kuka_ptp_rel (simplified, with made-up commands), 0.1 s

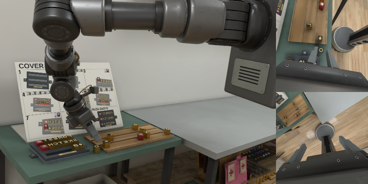R joints 140 3 -89 116 -67 45 -147, 317 9 452, 0 0 -100, 0 -100 0, 110. L joints 87 78 -121 97 -39 25 -149, 397 462 63, 10 -54 -83, -98 -18 0, 29. Torso joints 802. Camera -509 710 430, 90 -39 -21, -37 -92 10

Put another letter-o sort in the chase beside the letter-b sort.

R: PTP_REL {A1 0.01, A2 -0.10, A3 -0.04, A4 -0.13, A5 -0.01, A6 0.02, A7 -0.06}
L: PTP_REL {A1 1.05, A2 -2.22, A3 0.21, A4 2.86, A5 -4.14, A6 -6.94, A7 3.78}
L: GRIP(28.4)
